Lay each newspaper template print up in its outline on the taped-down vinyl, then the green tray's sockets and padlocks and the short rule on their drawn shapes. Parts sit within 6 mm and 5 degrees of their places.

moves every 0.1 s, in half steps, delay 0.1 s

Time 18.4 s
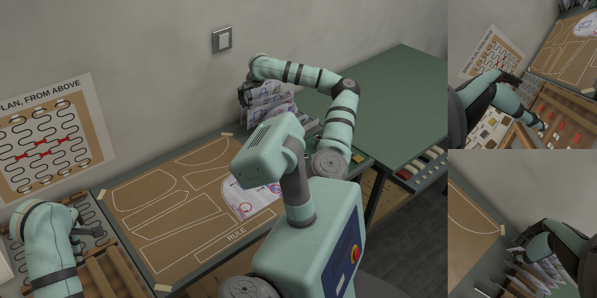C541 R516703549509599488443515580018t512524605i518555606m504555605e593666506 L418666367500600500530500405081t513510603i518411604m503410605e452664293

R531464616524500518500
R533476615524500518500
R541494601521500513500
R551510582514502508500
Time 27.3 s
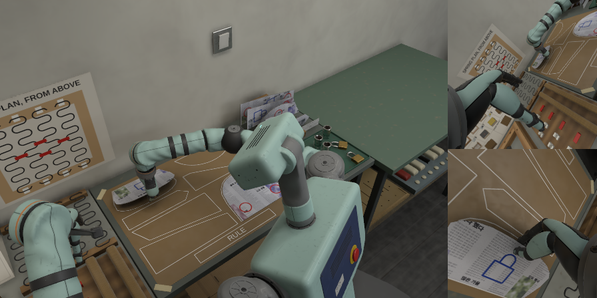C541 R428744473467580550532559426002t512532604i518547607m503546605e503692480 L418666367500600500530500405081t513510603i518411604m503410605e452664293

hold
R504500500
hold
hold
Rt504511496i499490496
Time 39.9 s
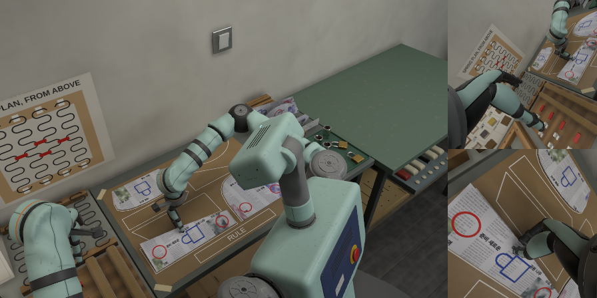C541 R458746435534582453455558568001t512532605i517546607m504545606e509674485 L418666367500600500530500405081t513510603i518411604m503410605e452664293

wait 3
Rt503510497i500490497m500497499
Rt501504499i500496499m500499500
Rt500499500i499500500m500500499
Ri499500500m500501500
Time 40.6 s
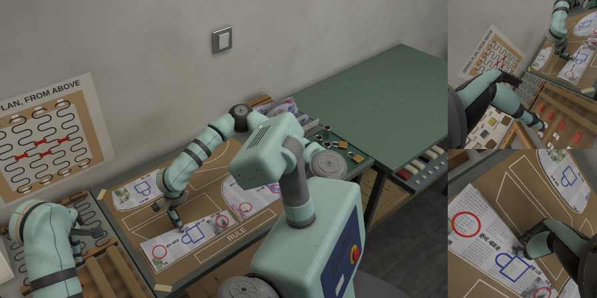C541 R458745435534581453455558568002t513531605i518547607m504545606e509674485 L418666367500600500530500405081t513510603i518411604m503410605e452664293

Rt500499500i499502500m500502500
Rt500498500i500504501m500502500
Rt500496500i500504499m500505500
R503498501t500494499i500509499m500506499
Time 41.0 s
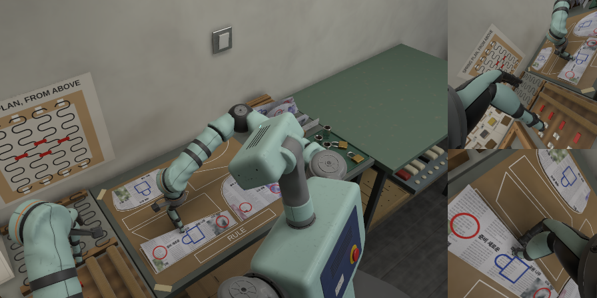C541 R458746435534581453455558568007t512529605i517549607m504547606e509674485 L418666367500600500530500405081t513510603i518411604m503410605e452664293

Rt500497499i500505498
Rt500499500i501502499
Rt500501500i501498499m499501500
hold
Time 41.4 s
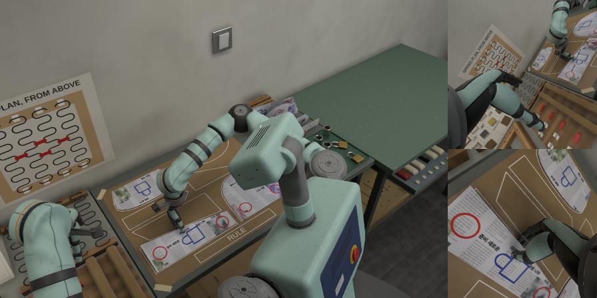C541 R458746435534582453455558568017t512525605i518555606m504553605e509674485 L418666367500600500530500405081t513510603i518411604m503410605e452664293

Ri500499500
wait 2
R496490509505500504500t500499500i500501500m500502500
R490478519508500507500
R491450526511500507500i500501500m500501500
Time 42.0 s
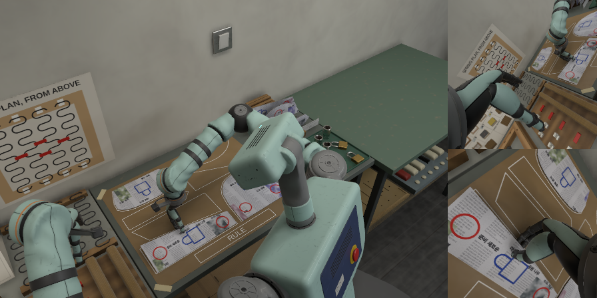C541 R457745435533583455455556569016t512525605i518553605m503553605e509674485 L418666367500600500530500405081t513510603i518411604m503410605e452664293

R498426533511500507500
R526430561508498507500
R553446589508498507500
R566456605508498507500
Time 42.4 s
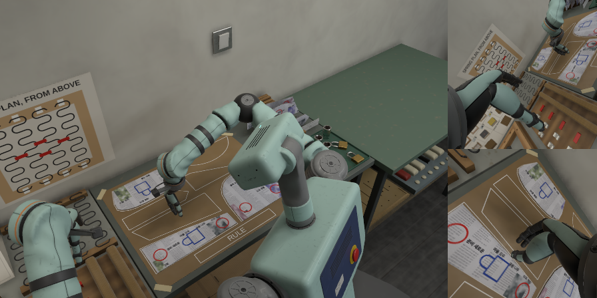C541 R458733445529588461451548573018t512524605i518554605m503555605e516665489 L418666367500600500530500405081t513510603i518411604m503410605e452664293

R569460610508498507500
R568460608510498506500
R569460606510498506500
R567462607510498506500
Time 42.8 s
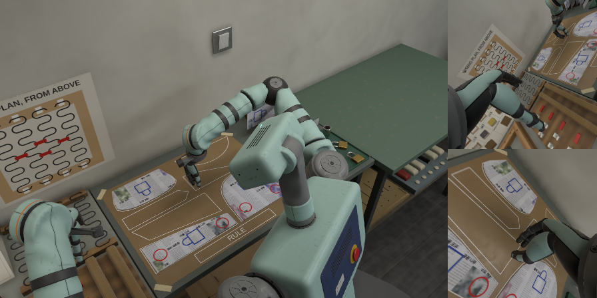C541 R474723471523592468447539575018t512524605i518554605m503555605e545660505 L418666367500600500530500405081t513510603i518411604m503410605e452664292

R568462608510498506500
R569464610510498506500
R569468610510498506500
R568470608510498506500
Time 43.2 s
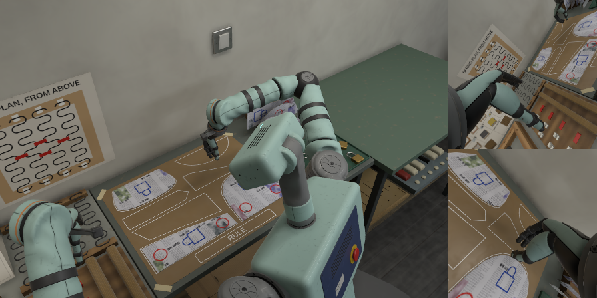C541 R486716492518595474444531577018t512524605i518554605m503555605e563661509 L418666367500600500530500405081t513510603i518411604m503410605e452664292

R569472610511498507500
R568476611511500507500
R568478611513500506500
R568480611514500508500
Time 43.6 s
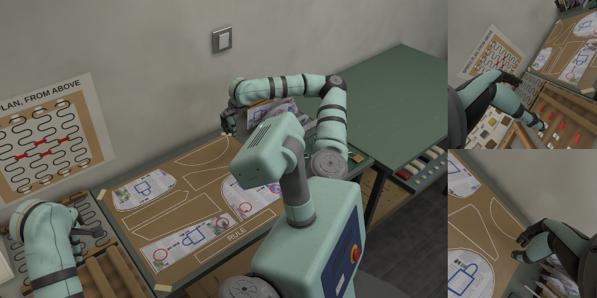C541 R501711517512597482442522578018t512524605i518554605m503555605e585665508 L418666367500600500530500405081t513510603i518411604m503410605e452664292

R567482609514500508500
R567484609514500508500
R567484609514500508500
R568488608512500509500
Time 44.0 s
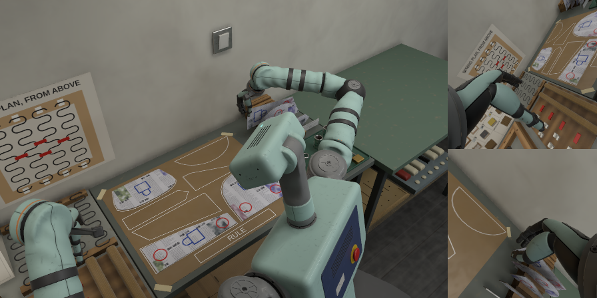C541 R517707545505600492441510580018t512524605i518554605m503555605e600667504 L419666367500600500530500405081t513510603i518411604m503410605e452664293

R571496605511500507500
R572514590510500506500
R567528570
R555532549504502502500
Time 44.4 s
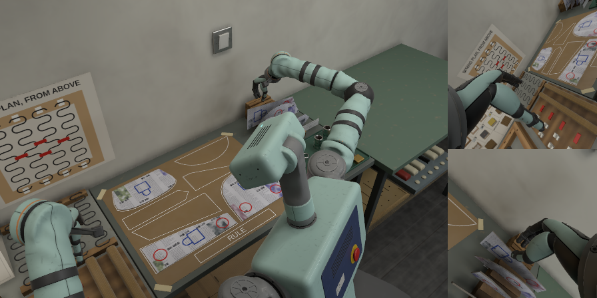C541 R531707565501600498440502580018t512524605i518554605m503555605e603668502 L419666367500600500530500405081t513510603i518411604m503410605e452664293

R538528531
R524518518
R514510508502500499500
hold
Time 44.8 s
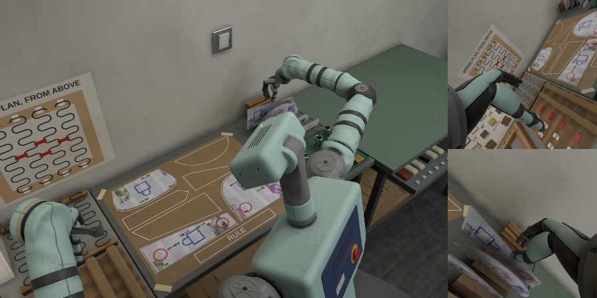C541 R540714574500600500441500580018t512524605i518554605m503555605e604668501 L419666368500600500530500405081t513510603i518411604m503410605e452664293

R503498498
hold
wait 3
R500496496
hold
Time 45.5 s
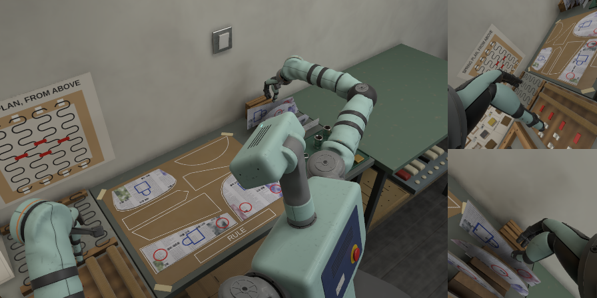C541 R541715574500600500441500580018t512524605i518554605m503555605e605668501 L419666367500600500530500405081t513510603i518411604m503410605e452664293

hold
R499496498
hold
hold
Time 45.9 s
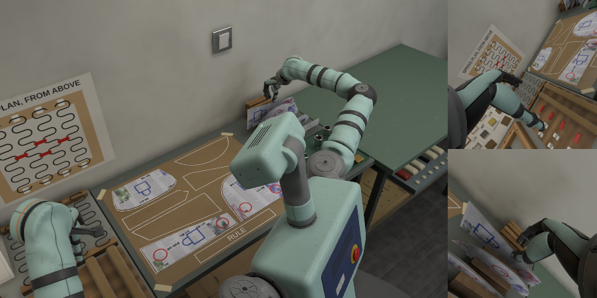C541 R540715574500600500441500580018t512524605i518554605m503555605e605668501 L419666367500600500530500405081t513510603i518411604m503410605e452664293

R499516498t500506500i500495500m500495500
R498534497
R499534498t500506500i500494500m500495500
R501526497t500505500i500494500m500495500
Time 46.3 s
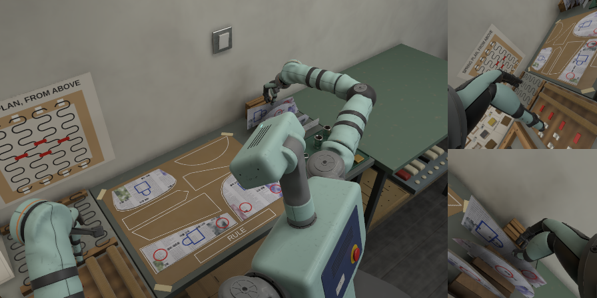C541 R540721574500600500441500580008t512530605i518550606m503550605e604669502 L419666367500600500530500405081t513510603i518411604m503410605e452664293

R501512497t500505500i500494500m500495500
Rt500505500i500494500m500495500
hold
Rt501505498i499496498m500499499
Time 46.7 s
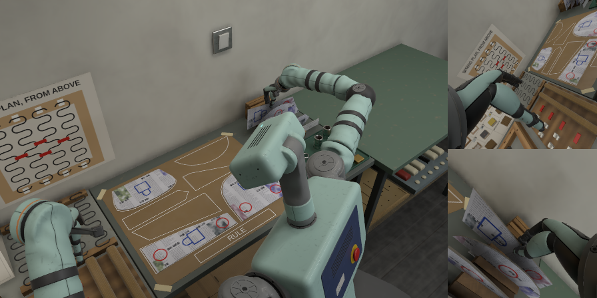C541 R540723574500600500441500580000t512533605i518545606m503545606e604669502 L419666367500600500530500405081t513510603i518411604m503410605e452664293

Rt501509496i499494497m500499498
Rt502512495i499493497m501498498
R501492497
R501472497t501511496i499492497m500496499
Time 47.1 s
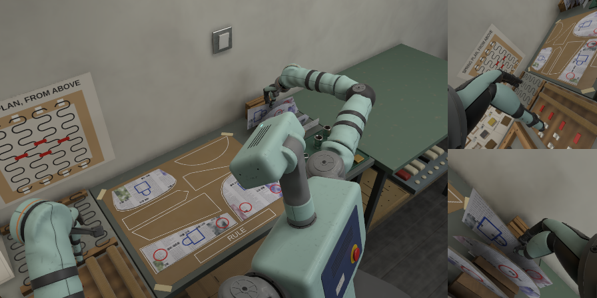C541 R540723574500600500441500580000t513534604i518545606m504546605e604669502 L418666368500600500530500405081t513510603i518411604m503410605e452664293

R493450492500496500500
R465446471500482500500
R435456450500466500500
R413466436500456500500
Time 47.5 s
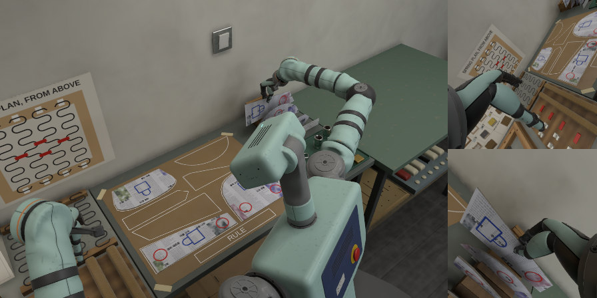C541 R534714570500600500433500574000t512534604i517545606m503545605e604668502 L419665367500600500530500405081t513510603i518411604m503410605e452664293

R402474429500450500500
R404480424497446499500
R410486418497444499500
R415492408497440495500
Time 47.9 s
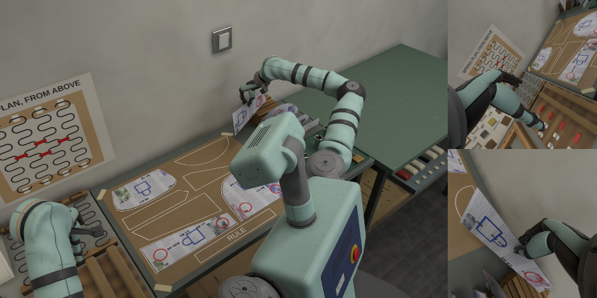C541 R511709552501600500408501538000t512534604i517545606m503545605e595668506 L418666368500600500530500405081t513510603i518411604m503410605e452664293

R427498399497434490500
R441504396498432488500e449498515
R453512393499432487500e445492513
R461516391500432484500
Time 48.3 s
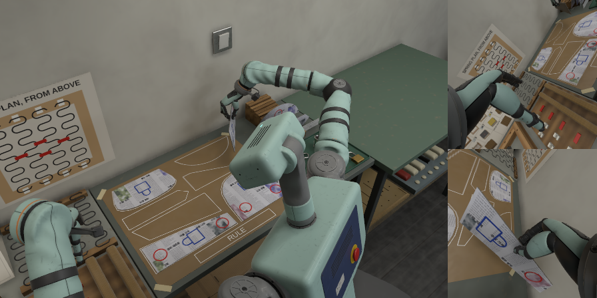C541 R498710533509600502401509495000t512534604i517545606m503545605e587668509 L418666367500600500530500405081t513510603i518411604m503410605e452664293

R465518389502432483500
R466518391505434484500
R466520391507434484500
R465520393510432485500
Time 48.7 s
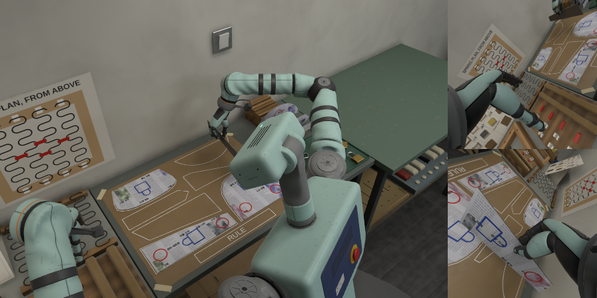C541 R489715506519597515422524443000t512534604i517545606m503545605e571667511 L418666367500600500530500405081t513510603i518411604m503410605e452664293

R465520398513432486500
R463520402516434488500e405498490
R460520405517436490500e398496482
R460520410520436491500
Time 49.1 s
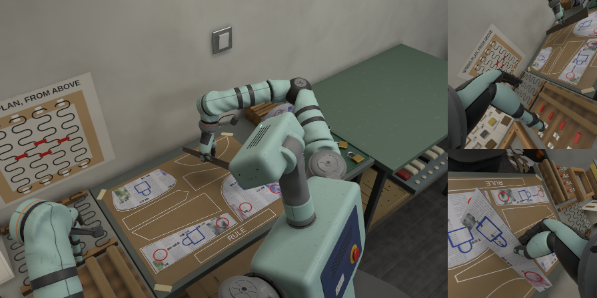C541 R482720487517593533457537418000t512534604i517545606m503545605e556667510 L418666367500600500530500405081t513510603i518411604m503410605e452664293

R460520417522436494500
R459522420521434497500
R460522421523436501500
R460522421523436503500
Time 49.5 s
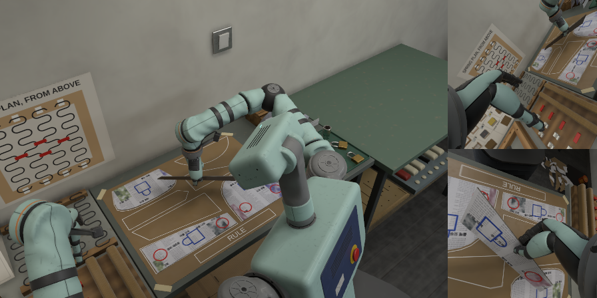C541 R471725470499585553502553415000t512534604i517545606m503545605e534668503 L418666367500600500530500405081t513510603i518411604m503410605e452664292

R459520424522436506500t500510497
R464520433521442509500
R473518444517452509500
R482520460511464507500
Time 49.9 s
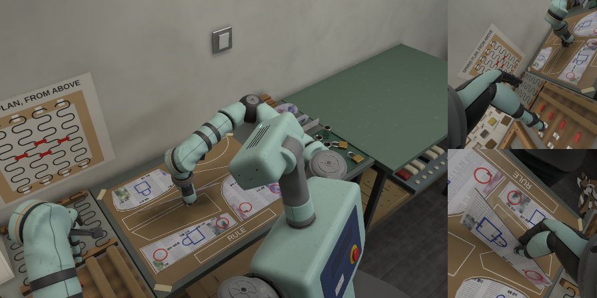C541 R460730452467573559537568437000t512534605i517544606m503545605e515672491 L418666367500600500530500405081t513510603i518411604m503410605e452664292

R488524475506476506500
R496522489502488503500
R501516497
hold
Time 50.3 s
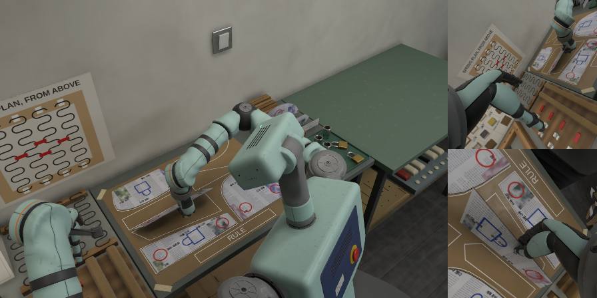C541 R458735449458571557542571443000t512534605i517544606m503545605e512676489 L418666367500600500530500405081t513510603i518411604m503410605e452664293

R503500501
hold
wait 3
R505496502
R506496503
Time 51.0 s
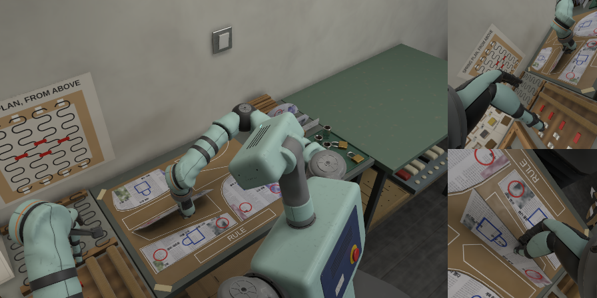C541 R458736449458571557542571443000t512534605i517544606m503545605e512676489 L418666367500600500530500405081t513510603i518411604m503410605e452664292

hold
R503498501
hold
hold
R504512500497500502500
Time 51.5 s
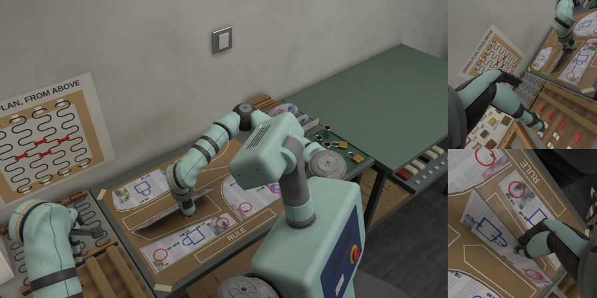C541 R459736449458571557542571443000t512534605i517544606m503545605e512676489 L418666367500600500530500405081t513510603i518411604m503410605e452664292

R508526498491502500500
R512532493484502493500
R514530488480500489500
R510522490482500489500
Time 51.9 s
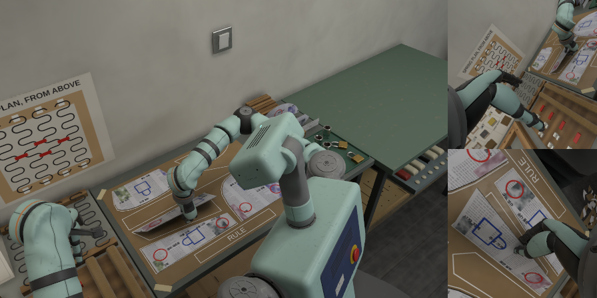C541 R460743447462578549544562436000t511534605i517545606m503545606e513682491 L418666367500600500530500405081t513510603i518411604m503410605e452664293

R507512496489500493500
hold
R503500501
hold
